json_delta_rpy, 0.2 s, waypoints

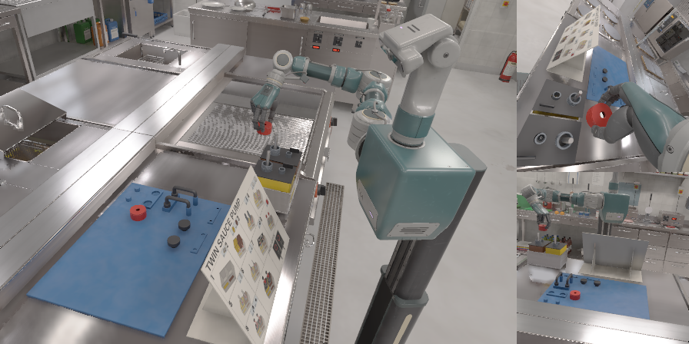R 288 -496 277, -2 0 -100, 64 77 -1, 44, tips 15 17 124, 24 75 125, 6 77 125, -10 43 56, -22 42 50. Base. Camera 475 683 892, -12 -82 -57, -99 9 8

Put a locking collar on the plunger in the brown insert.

{"arm": {"position": {"x": -40.1, "y": -23.8, "z": -8.8}, "rotation": {"roll": 0.3, "pitch": 0.1, "yaw": 4.5}, "grip": 0.31, "thumb": {"thumb_x": 2.1, "thumb_y": 25.3, "thumb_z": -5.9}, "index": {"index_x": -0.7, "index_y": -12.7, "index_z": -2.4}, "middle": {"middle_x": 0.7, "middle_y": -11.7, "middle_z": -3.6}, "ring": {"ring_x": -0.3, "ring_y": -0.6, "ring_z": 0.2}, "little": {"little_x": 0.4, "little_y": 0.0, "little_z": -0.1}}, "base": {"forward": -0.1, "left": 0.0, "turn_left": 0.0}}
